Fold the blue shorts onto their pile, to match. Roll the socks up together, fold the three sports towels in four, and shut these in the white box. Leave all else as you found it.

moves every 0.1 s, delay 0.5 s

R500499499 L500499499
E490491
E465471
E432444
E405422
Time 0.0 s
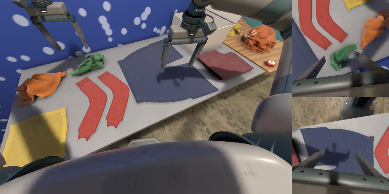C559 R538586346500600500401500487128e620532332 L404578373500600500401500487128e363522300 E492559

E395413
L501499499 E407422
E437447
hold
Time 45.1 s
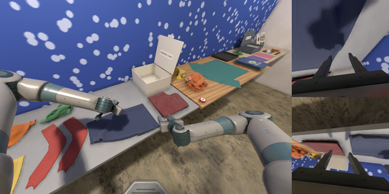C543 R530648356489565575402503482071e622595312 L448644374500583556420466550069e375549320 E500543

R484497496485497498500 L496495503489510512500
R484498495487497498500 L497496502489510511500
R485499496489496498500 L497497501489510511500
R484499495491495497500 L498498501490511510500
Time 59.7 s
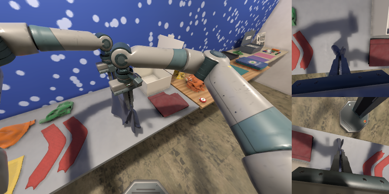C543 R480599337500600500418500443008e564543341 L450599380500600500582500558008e389517321 E500543

R533495516500484500500e531491494 L512494494500484500500
R531496515500484500500e528499495 L512496494500484500500
R530498515500485500500 L513497494500485500500
R528499515501486500500 L513499494500485500500
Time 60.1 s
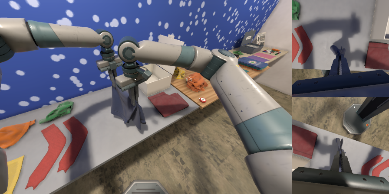C543 R488595341500600500427500432008e573542340 L452596379500600500573500569008e391515321 E500543

R527499515501486500500 L513499492500485500500
R525499515500485499500 L513498492500486500500
R524498515500485499500 L513498491500486500500
R523498515500486500500 L513498491500486500500e512494502
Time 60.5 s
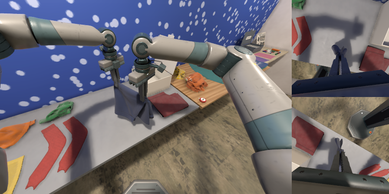C543 R499594347500600499442499419007e584540338 L456595378500600500558500581008e394513322 E500543

R522498515501487500500 L512499491500486500500
R521499514501487500500 L512498491500487501500
R519499513501487500500 L512498491500487500500
R517499512500487500500 L512498491500488500500
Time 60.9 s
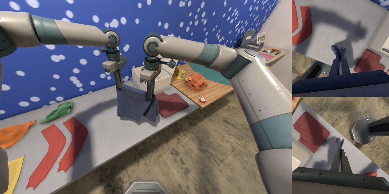C543 R508595353500600499457500410007e591542336 L461595375500600500542500591008e396511322 E500543

R515499512500488499500 L511499490500488500500
R514499512500488499500 L511499490500488500500
R513499511500488499500 L510499490500488500500
R512499511500489500500 L510499491500489500500e510494501
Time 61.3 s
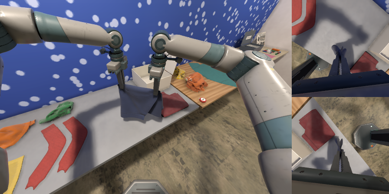C543 R517594359500600500475500403007e596543334 L466594372500600500524500597008e399508322 E500543

R510499509501491500500 L508499492500491500500
R508499507501493500500 L507499493500493500500
R505498504
R502498501500498500500 L502498497500498500500
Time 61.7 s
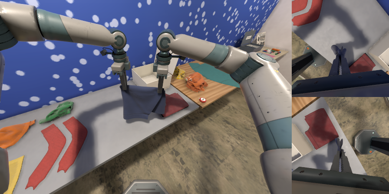C543 R522594363500600500488500401007e599544333 L469594370500600500511500599007e401506322 E500543

hold
hold
hold
hold
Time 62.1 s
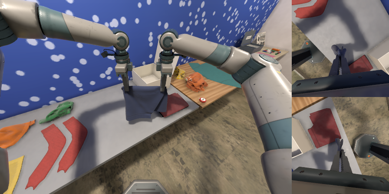C543 R525594367500600500499500400007e601545333 L472594367500600500500500600007e403504322 E500543

hold
R499498499
hold
hold
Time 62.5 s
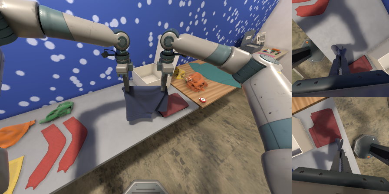C543 R525594367500600500500500400007e601545333 L473594367500600500499500600007e404504322 E500543

R500499498
R500499498
hold
hold
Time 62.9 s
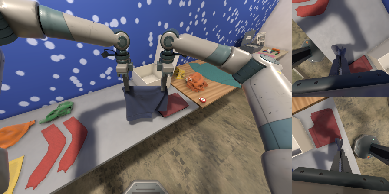C543 R525594367500600500500500400007e600545333 L473594367500600500499500600007e404504322 E500543

hold
hold
B500496502
B501488506
